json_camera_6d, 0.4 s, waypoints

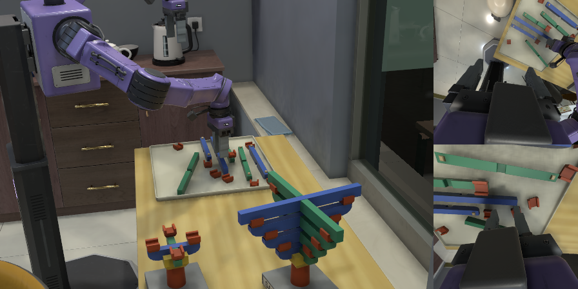R 14 21 1747, 4 92 39, 40 34 -85, 35. L -137 -363 1836, 4 92 39, 41 34 -85, 94. Base. Camera 772, -4 -92 -39
{"right": {"position": [0.014, 0.021, 1.747], "rotation": [0.915, -0.193, 0.355, 0.401, 0.341, -0.850], "gripper": 0.035}, "left": {"position": [-0.137, -0.363, 1.836], "rotation": [0.911, -0.194, 0.363, 0.410, 0.337, -0.848], "gripper": 0.094}, "base": [0.000, 0.000, 0.000]}

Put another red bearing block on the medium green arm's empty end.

{"right": {"position": [-0.006, 0.055, 1.721], "rotation": [0.842, -0.241, 0.482, 0.538, 0.308, -0.785], "gripper": 0.035}, "left": {"position": [-0.137, -0.363, 1.836], "rotation": [0.911, -0.194, 0.363, 0.410, 0.337, -0.848], "gripper": 0.094}, "base": [0.000, 0.000, 0.000]}
